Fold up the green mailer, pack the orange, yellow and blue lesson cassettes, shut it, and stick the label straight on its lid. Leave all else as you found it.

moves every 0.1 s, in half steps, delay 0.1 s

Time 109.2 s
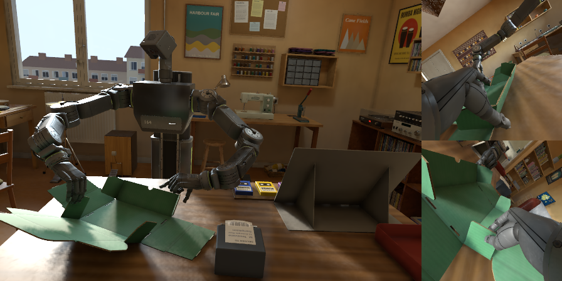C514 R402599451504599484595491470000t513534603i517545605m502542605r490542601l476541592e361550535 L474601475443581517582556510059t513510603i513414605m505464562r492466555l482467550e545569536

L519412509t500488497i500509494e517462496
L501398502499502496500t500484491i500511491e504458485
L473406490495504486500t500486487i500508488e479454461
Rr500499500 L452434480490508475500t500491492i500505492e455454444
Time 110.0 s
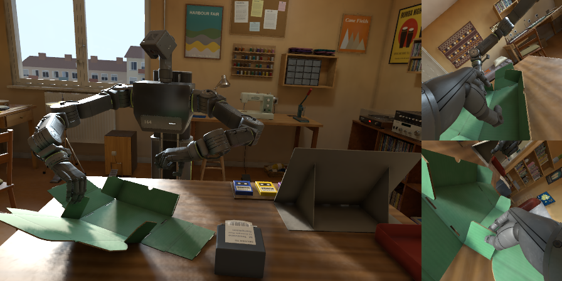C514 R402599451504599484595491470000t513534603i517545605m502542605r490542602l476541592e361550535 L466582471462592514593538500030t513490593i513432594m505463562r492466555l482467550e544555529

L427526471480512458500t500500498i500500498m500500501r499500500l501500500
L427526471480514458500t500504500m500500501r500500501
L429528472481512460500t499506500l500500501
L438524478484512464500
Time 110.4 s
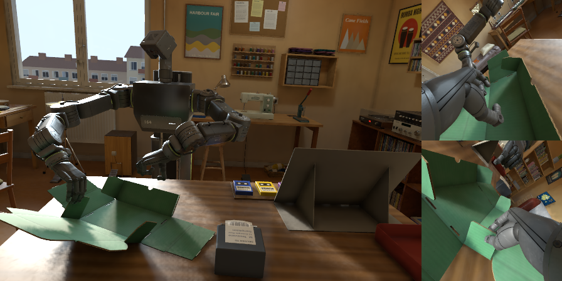C514 R402599451504599484595491470000t513534603i517545605m502542605r490542602l476541592e361550535 L453587464489599505599511489029t513490591i513432592m505463563r492466556l482467550e525549518

Rt499524487i499480489m503488492r500498499 L459516487488506477500
hold
hold
Rm502489493
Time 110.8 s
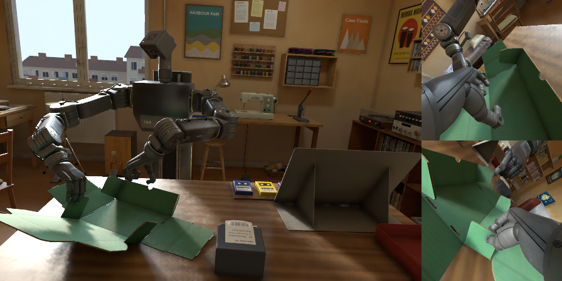C514 R402599451504599484595491470000t513534603i517544605m503542605r490542602l476541592e361550535 L448589462500600500599500486030t512490591i513432592m505463563r492466556l482467550e518547516

L503502505500500500500
hold
L506524508
L509558513500496500500e491522501
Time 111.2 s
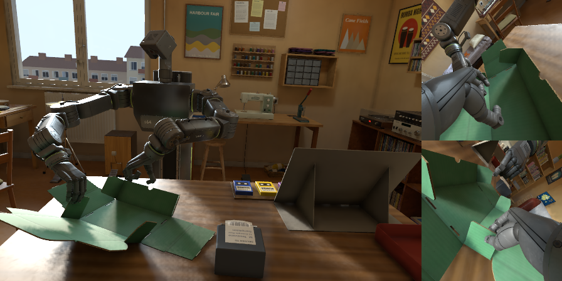C514 R402599451504599484595491470000t513534603i517544605m503542605r490541602l476541592e361550535 L448590462500600500599500485030t512490591i513432592m505463563r492466556l482467550e518547516

L514594520500494500500
L516618526500492500500
L516618526
Rt498524488r500499500 L513606525498496501500
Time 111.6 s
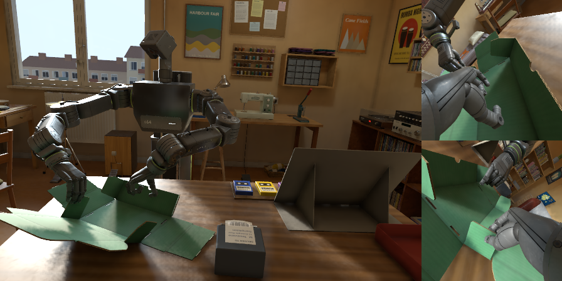C514 R403599451504599484595491470000t513534603i517544605m503542605r490541602l476541592e361550535 L450607465500600501599500489030t512490591i513432592m505463563r492466556l482467550e521555518

L513580525
L515556531
R502500506 L513532532
L509516533
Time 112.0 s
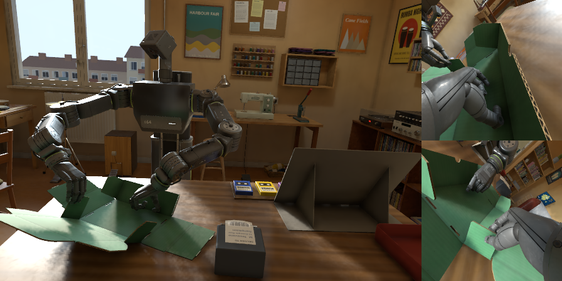C514 R402599451504599484595491470000t512534603i517544605m503542605r489541602l476541592e361550535 L452618469500600500599500490030t512490591i513432592m505463563r492466556l482467550e524561521

R501500509 L503506532500498500500
R500500510 L496500532e500500500
R498500511 L493500535503496500500t501500500e499496498
R498500511 L490500537
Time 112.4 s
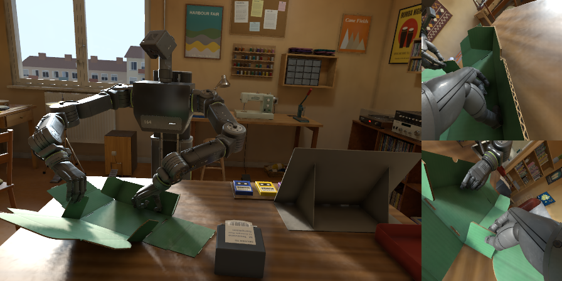C514 R402599452504599484595491470000t512533604i517543604m503542605r489542602l476541592e360550536 L452619474500600500600500491030t512490591i513432592m505463563r492466556l482467550e528561522

R498500511 L487500541500496500500
R501502512t499526487i499482490m502489494r501497499 L487500541500496500500
R502500513 L487500544500496500500t502500500
R502500513 L485500545501496502500
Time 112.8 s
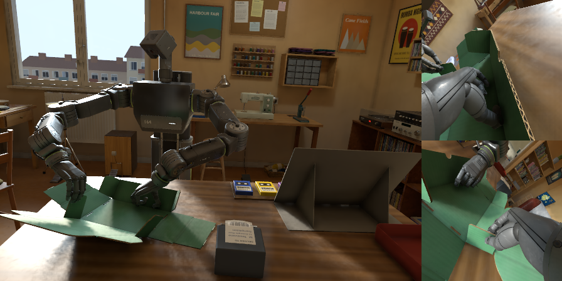C514 R402599453504599484595491470000t511532604i517542604m502542605r489543603l476541592e359550537 L449619480500600500600500493030t512490591i513432592m505463563r492466556l482467550e530560523

R499500513t501527487i499484491m503488492r501495498 L485500545501496502500
R501500512 L484500543501496502500
R501500512 L486502539500496500500
R503500510i499486492m501490494r501494497 L487502536
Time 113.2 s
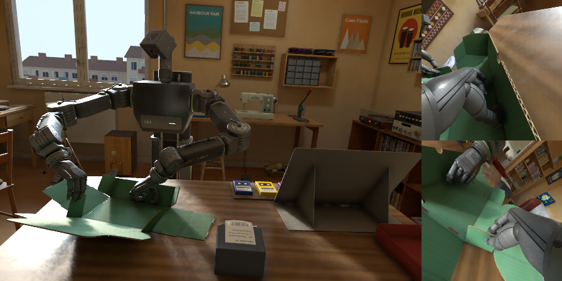C514 R402599455504599484595491470000t511532604i517541603m503542605r489544603l476541592e357550538 L447618487500600500600500495030t513490591i513432592m505463563r492466556l482467550e532560524

R503500510 L489502533500496500500
Rt502528486m500492496e507498495 L491502529
R503500508m497496499r501493496 L493502522
hold
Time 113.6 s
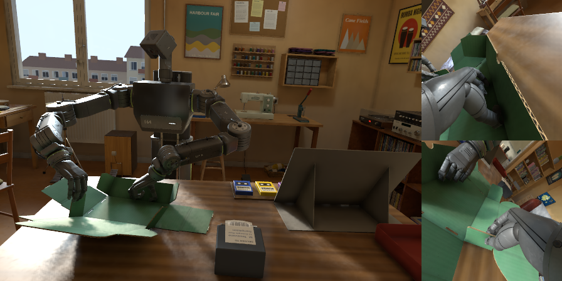C514 R402600456504599484595491470000t510532604i518540603m506543606r489545604l476541592e356549538 L444618492500600500600500497030t513490591i513432592m505463563r492466556l482467550e533560524

Rt503528486i499487493m498493496r501492496 L500494500
R502502503m500490494 L501482487t502501500
R502504503 L500460473e474480481
R502508503 L498440462t500501500
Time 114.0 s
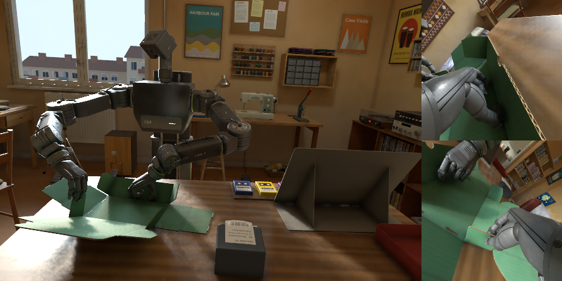C514 R402600456504599484595491470000t510532604i516541603m505543605r489545603l476541592e356549538 L444617491500600500600500497030t514490591i513432592m505463563r492466556l482467550e533560524

Rt504528486m498493496 L497444465t499500500
L499464478
hold
Rt505528486m499492495
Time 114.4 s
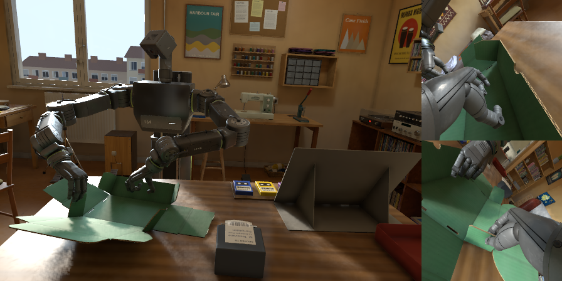C514 R402600456504599484595491470000t510532604i516541604m504543605r489544603l476541592e356549538 L443609486500600500600500497030t513490591i513432592m505463563r492466556l482467550e531555522

hold
Rm501491495
Ri501487493m502490494 L501492502
R502500506 L501464502
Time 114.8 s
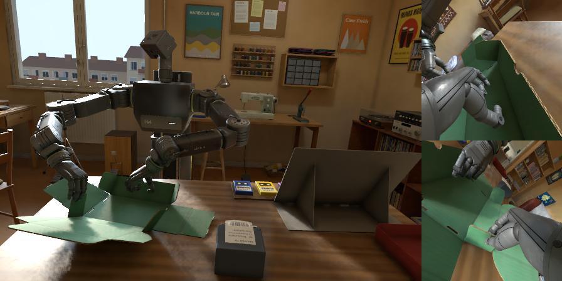C514 R402600456504599484595491470000t511532604i516541604m505543605r489544603l476541592e356549538 L443609486500600500600500497030t513490591i513432592m505463563r492466556l482467550e531555522

R501498504m499492496r502492496 L504430499
R502496503500494500500t505528486m497494497 L511400495498498504500
R501496502500490500500 L521392485495496511500
R503496500500484500500m499491495 L542414463490490520500e529476509
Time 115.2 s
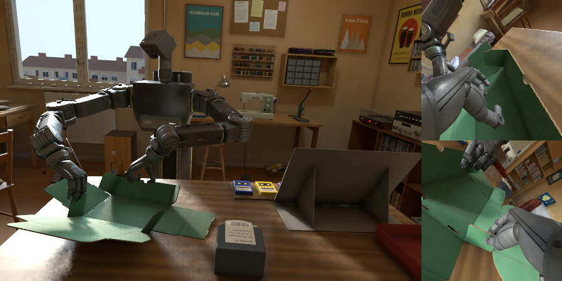C514 R401600455505599485596491472000t511532604i516542604m503543605r489543602l476541592e356549538 L444595484498600499600502498030t513490591i513432592m505463563r492466556l482467550e533550522

R503498500498482501500 L560444443487486529500e538498519
R503498500498482501500 L572474429484484536500e541520527
R502498499498486501500i501485492m502491495r501496498 L576492424483484539500
R501498502500490500500 L577500423481482538500
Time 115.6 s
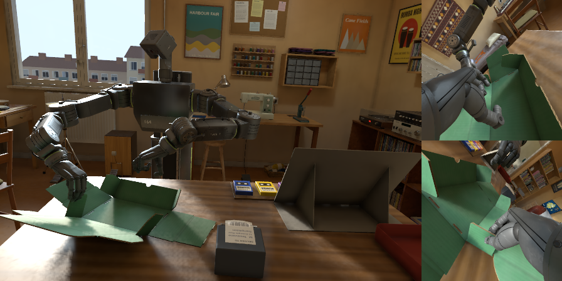C514 R401599455506599485598491482000t512533604i516543604m502542605r490541601l476541592e360550536 L454587473480598490598520505030t513490591i513432592m505463563r492466556l482467550e542551527

R502500503 L577504423481482538500
R502502506 L577504423481482538500
R503506508 L575504427482482537500
R503508508 L568506434484484533500
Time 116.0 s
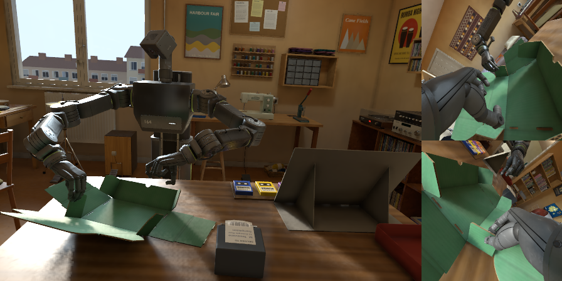C514 R401599455507599485598491485000t512533604i516543604m502541604r490541601l476541592e361550535 L464587461463591479591540511030t513490591i513432592m505463563r492466556l482467550e546557531

R503508508 L555506446487486526500
R503508508 L536504467490490517500
hold
hold
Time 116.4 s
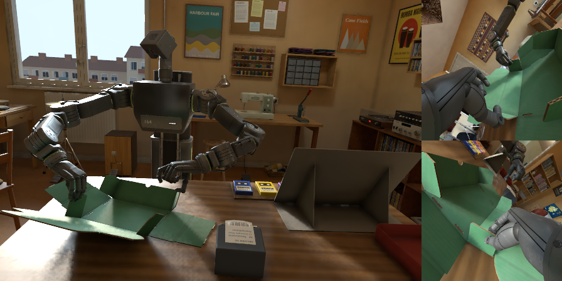C514 R401599455507599485598491485000t512533604i516543604m502541604r490541601l476541592e361550535 L472587452452583470584553514030t513490591i513432592m505463563r492466556l482467550e546563534

L503502500
hold
hold
Rr500498499 L499504481503498498500
L498506452508494494500e445484453
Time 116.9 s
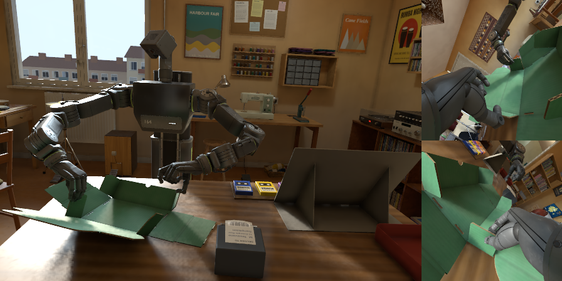C514 R401599455507599485598491485000t512533604i516543604m502541604r490541601l476541592e361550535 L472588452452582469583554514030t513490591i513432592m505463563r492466556l482467550e546564534

L494516423513490491500e414476434
L489526405516488488500e381470423
L482542417513488491500
L474556443
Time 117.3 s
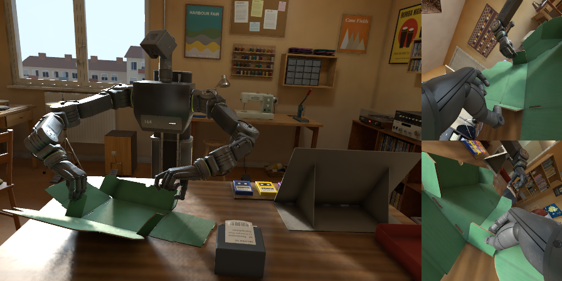C514 R401599455507599485598491485000t512533604i516543604m502541604r489541601l476541592e361550535 L472590441457586473585549521030t513490591i513432592m505463563r492466556l482467550e536561527

L472560468
L476556483500498497500
L475542493
L471530501
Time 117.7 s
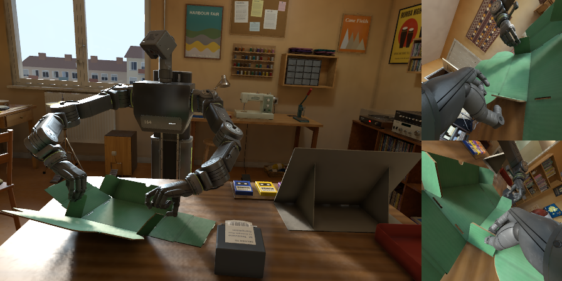C514 R401599455507599485598491485000t512533604i516543604m502541604r489541601l476541592e361550536 L467599432459588475585547525030t513490591i513432592m505463563r492466556l482467550e521561520

L465512513498498494500
L457498526495500486500m500500501
Ri500484491r500499500 L450496533494500482500m500500502
L444498535492500479500
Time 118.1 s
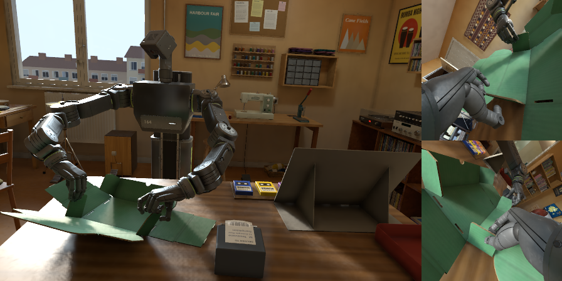C514 R401599455507599485598491485000t512533604i516543604m502541604r489541601l476541592e361550535 L461601433464589473587543525030t513490591i513432592m505463559r492466556l482467550e519562520

L442504532492500479500m500500503e495486493
L441510527492500479500m500500503e480484490
L443516521493500480500m500501503e465480486
L444516515493500480500m500501503e451484483
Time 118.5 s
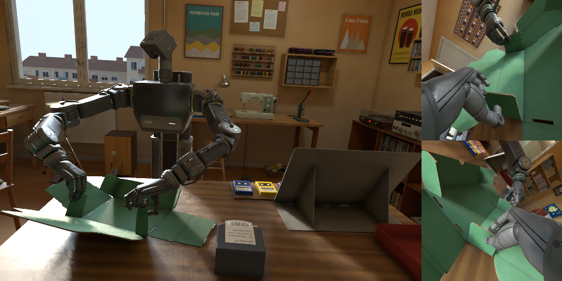C514 R401600455507599485598491484000t512533604i517543604m502541604r489541602l476541592e361550535 L451602437475592469592532523030t513490591i513432592m505463562r492466556l482467550e520559519

L447522511492500479500e440484481
L450528506492500479500e430492484
L457530499493500480500m500500499
L465532496494500485500m500500498
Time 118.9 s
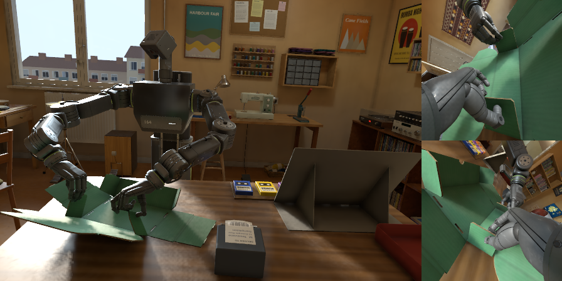C514 R401599455507599485598491484000t512533604i517543604m502541604r489541602l476541592e361550535 L444605438485593466595523522030t513490591i513432592m505464565r492466556l482467550e516557518

L474528494496500491500
L482524496
L490518497t499499500
L497510502
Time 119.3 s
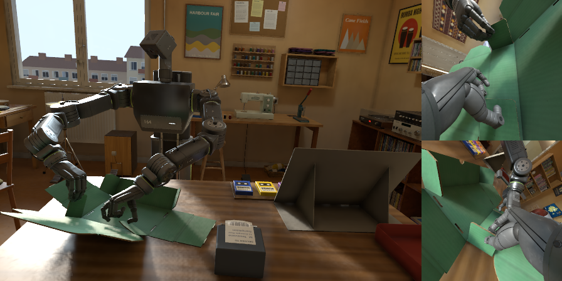C514 R401600455507599485598491484000t512533604i517543604m502541604r489541602l476541592e361550535 L438610436491593464596517521030t513490591i513432592m505464563r492466556l482467550e507558517

L510490510
L527470517
L548454522501500502500
L564448521502500506500
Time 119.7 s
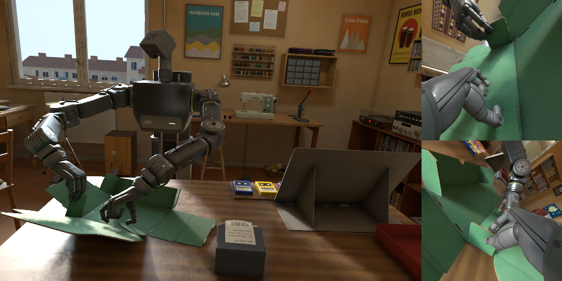C514 R401600455507599485598491484000t512533604i517543604m502541604r489541602l476541592e361550535 L439610437492593464596517521029t512489591i513432592m505464563r492466556l482467550e508558517

L574452514504500509500
L578462503504500512500
L580476495504500512500t501501500
L581484489504500512500
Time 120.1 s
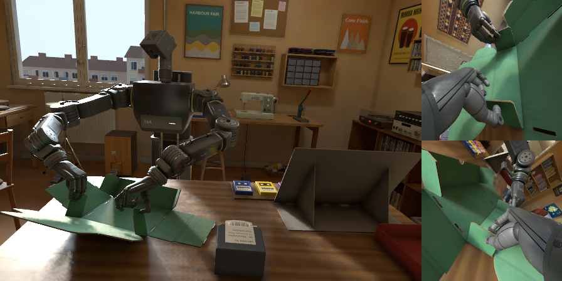C514 R401599455507599485598491484000t512533604i517543604m502541604r489541602l476541592e361550535 L450602438488593465595521522029t512489591i513432592m505464563r492466556l482467550e521555518

L572476498504500509500e522496507
L561460513
L543458519
hold
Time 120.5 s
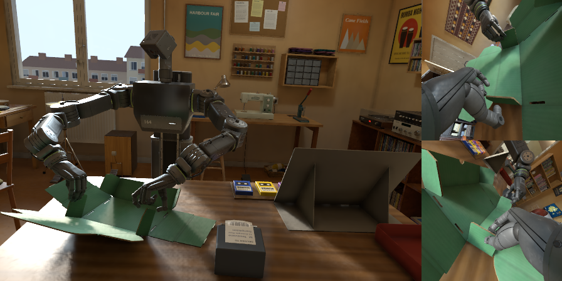C514 R401600455507599485598491484000t512533604i517543604m502541604r489541602l476541592e361550535 L462597438483593467594526522030t513490591i513432592m505464563r492466556l482467550e531554522

Rt503528485 L510490507
hold
L502500503
hold
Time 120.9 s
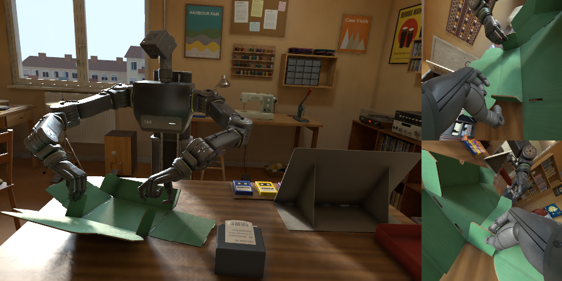C514 R401600455507599485598491484000t512533604i517543604m502541604r489541602l476541592e361550535 L464594439483593467594526522030t513490591i513432592m505464563r492466556l482467550e532553522

hold
L515494524507508510500
L525490546516514518500
L534486562524520527500
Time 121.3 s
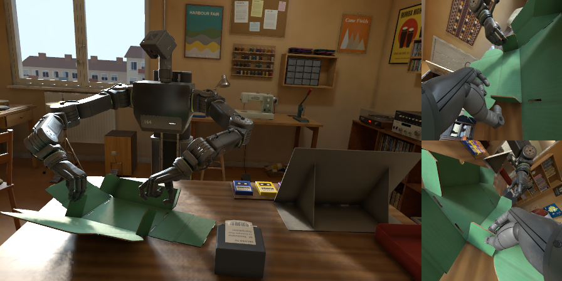C514 R401600455507599485598491485000t512533604i517543604m502541604r489541602l476541592e361550535 L465594441480593469594527521030t513490591i513432592m505464563r492466556l482467550e533554522

L536486568526522530500
L534486569526524530500
L536488570526526530500
L536494570528526529500
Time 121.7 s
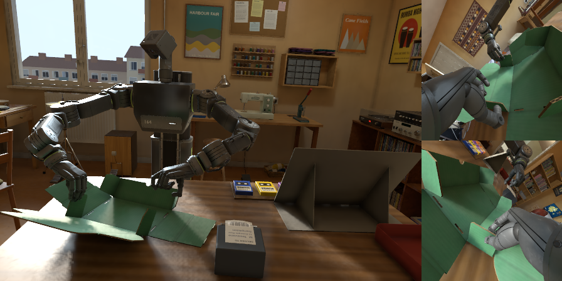C514 R401600455507599485598491485000t512533604i517543604m502541604r489541602l476541592e361550535 L470591452462592486591540515030t513490591i513432592m505464563r492466556l482467550e540557527

L534504569528524529500e504520509
L528532556522518524500
L519558540516514516500
L509570523509508509500
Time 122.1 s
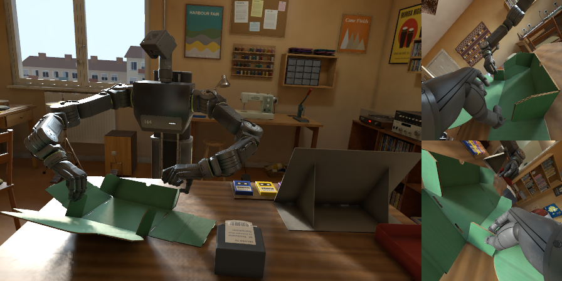C514 R401599455507599485598491485000t512533604i517543604m502541604r489541602l476541592e361550535 L474593463448586503585551510030t513490591i513432592m505464563r492466556l482467550e544561531

L502564513
L495546513
L486528518500500497500
L470510516497500490500
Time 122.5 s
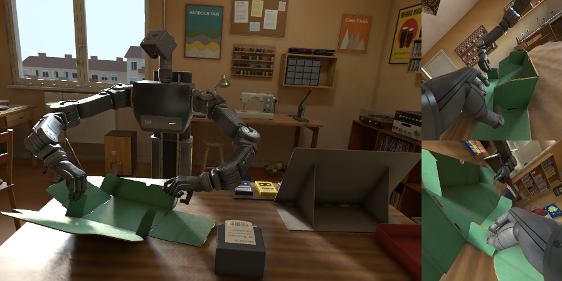C514 R401600455507599485598491485000t512533604i517543604m502541604r489541602l476541592e361550535 L474602465446584507584553509030t513490591i513432592m505464563r492466556l482467550e541566532

L457498511494500482500
L447494508491500477500
L445494512489500474500
L445500520489500474500e484472477
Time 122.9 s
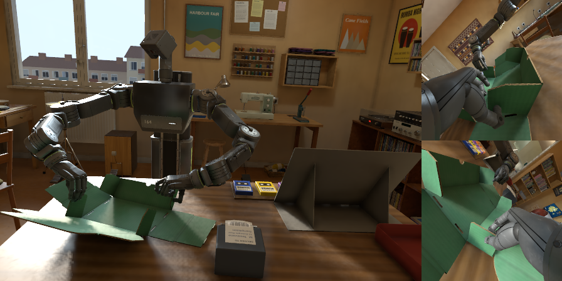C514 R401600455507599485598491485000t512533604i517543604m502541604r489541602l476541592e361550535 L466603467457590504590543507030t513490591i513432592m505464563r492466556l482467550e541565531

L447504526490500473500
L450510533491500474500
L453516538491500474500
L460524541491500474500t500499500
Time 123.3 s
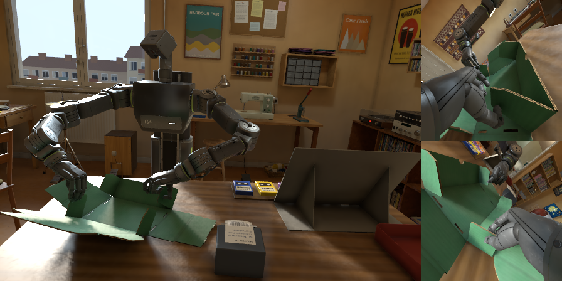C514 R401600455507599485598491485000t512533604i517543604m502542604r489541602l476541592e361550535 L458604472472596499596528505030t513490591i513432592m505464563r492466556l482467550e541560529

L467530543491500474500
L474532543491500477500
L482530540493500483500
L490528531496500488500
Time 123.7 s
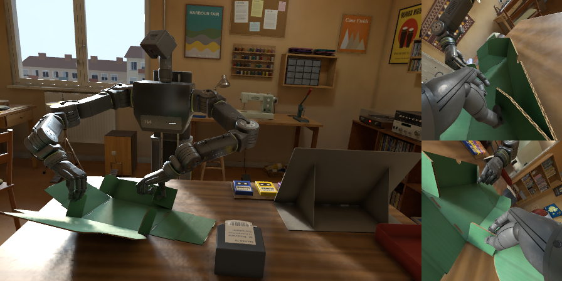C514 R401600455507599485598491485000t512533604i517543604m502542604r489541602l476541592e361550535 L453609478485599494599515504029t513490591i513432592m505464563r492466556l482467550e540557527

L496522525t500500499
L499516516
L502506506
L507488485t500501500
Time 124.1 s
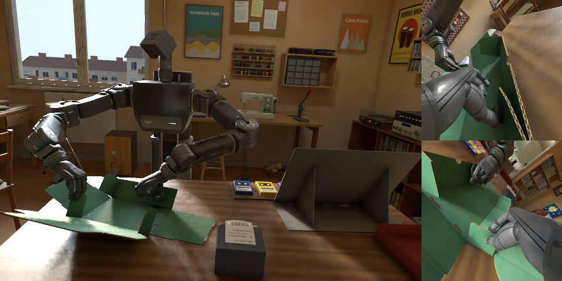C514 R401600455507599485598491485000t512533604i517543604m502542604r489541602l476541592e361550535 L452612481488599493599512504029t513489590i513432592m505464563r492466556l482467550e540558527

L514470465
L526456447502500506500
L539454438503500510500
L553462440503500515500
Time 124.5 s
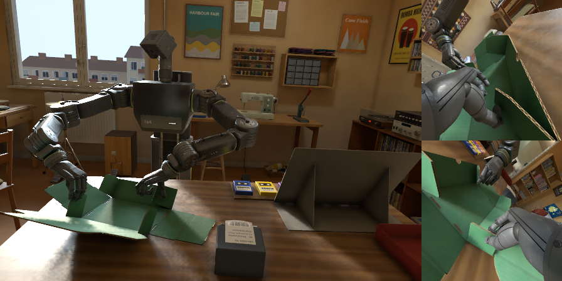C514 R401600455507599485598491485000t512533604i517543604m502542604r489541602l476541592e361550535 L455606474486599494599514504030t512490591i513432592m505464563r492466556l482467550e539557527

L560474447503500515500e491500494
L563480455504500517500
L559478458505498514500
L542464448503498510500
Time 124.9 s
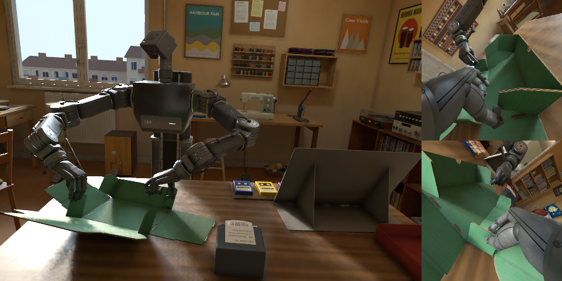C514 R401600455507599485598491485000t512533604i517543604m502542604r489541602l476541592e361550535 L464602466478597497597522504030t512490591i513432592m505464563r492466556l482467550e540557527

L525454443
L511460453
L504478475500500500500
L503492493
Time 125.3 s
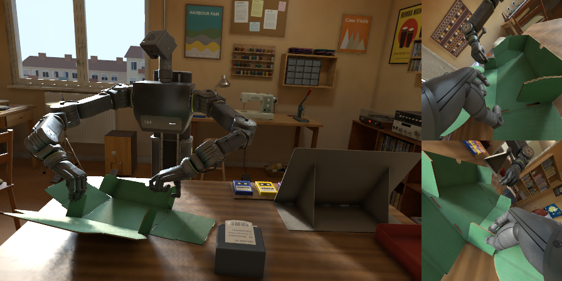C514 R401600455507599485598491485000t512533604i517543604m502542604r489541602l476541592e361550535 L468596457475597498597525505030t512490591i513432592m505464563r492466556l482467550e536555524

hold
hold
hold
L499472506
L493448510500502497500
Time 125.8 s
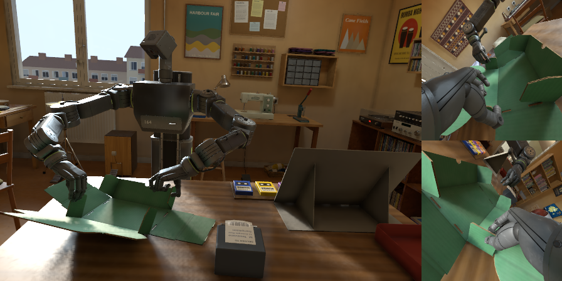C514 R401600455507599485598491485000t512533604i517543604m502542604r489541602l476541592e361550535 L468595457475597497597525505030t512490591i513432592m505464563r492466556l482467550e536554524

L465454530501504487500
L434482552503508476500e472466481
L411514571502510469500
L406532575501512467500
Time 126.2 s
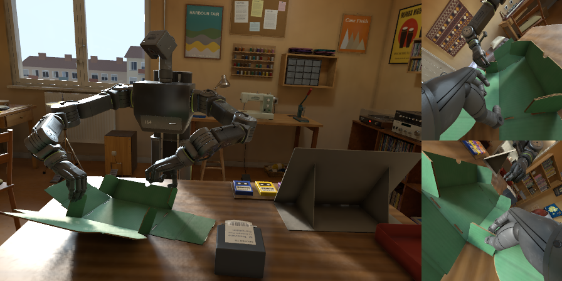C514 R401600455507599485598491485000t512533604i517543604m502542604r489541602l476541592e361550535 L463589460481598498598519504030t512490591i513432592m505464563r492466556l482467550e536550523

Rt503528485r501497499 L423558567502510472500
L445580557502508479500
L471602543
L492608533e473548500
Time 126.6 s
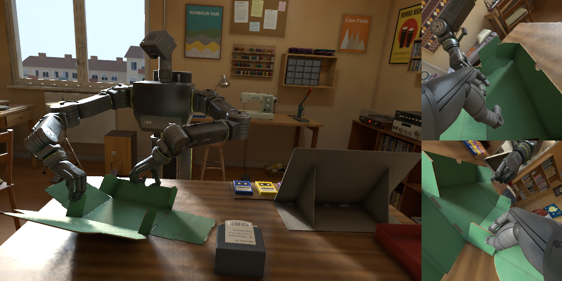C514 R401600455507599485598491485000t512533604i517543604m502542604r489541602l476541592e361550535 L450597471498600500600502498030t512490591i513432592m505464563r492466556l482467550e530549520

L504598529e483546504
L509580530e493536507
R502504506 L510558532
R502502506 L512538533
